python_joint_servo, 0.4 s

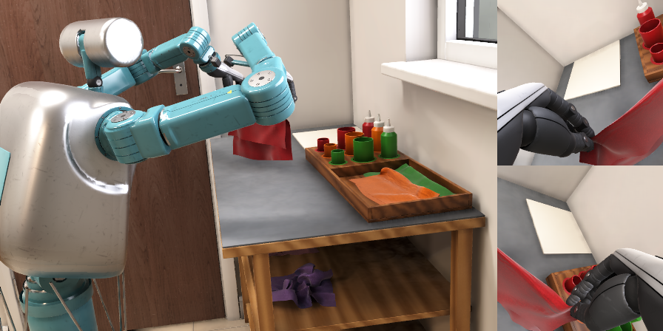R joints 128 47 -78 108 77 -88 55, 611 -195 173, 0 0 -100, 100 8 0, 0, tips 11 46 121, 21 51 124, 4 56 125. L joints 130 11 -79 93 70 -100 83, 596 -5 172, 1 0 -100, -100 -8 -1, 0, tips 15 -45 125, 23 -54 125, 4 -51 126. Torso joints 70. Base. Camera -313 -1293 442, 57 78 -28, 79 -61 -9
right.servo_j([2.239, 0.827, -1.355, 1.883, 1.340, -1.544, 0.969])
right.gripper.move(0.000)
right.move_thumb(0.011, 0.046, 0.121)
right.move_index(0.021, 0.051, 0.124)
right.move_middle(0.004, 0.056, 0.125)
left.servo_j([2.271, 0.186, -1.386, 1.625, 1.224, -1.747, 1.446])
left.gripper.move(0.000)
left.move_thumb(0.015, -0.045, 0.125)
left.move_index(0.023, -0.054, 0.125)
left.move_middle(0.004, -0.051, 0.126)
torso.move(0.070)
base.move(0.000, 0.000, 0.000)

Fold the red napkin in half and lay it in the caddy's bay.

right.servo_j([2.239, 0.829, -1.354, 1.884, 1.341, -1.544, 0.967])
right.move_thumb(0.019, 0.070, 0.109)
right.move_index(0.019, 0.035, 0.116)
right.move_middle(0.005, 0.045, 0.120)
left.servo_j([2.272, 0.185, -1.386, 1.626, 1.224, -1.749, 1.447])
left.move_thumb(0.019, -0.079, 0.107)
left.move_index(0.019, -0.035, 0.116)
left.move_middle(0.005, -0.040, 0.119)
base.move(0.015, -0.009, -0.171)
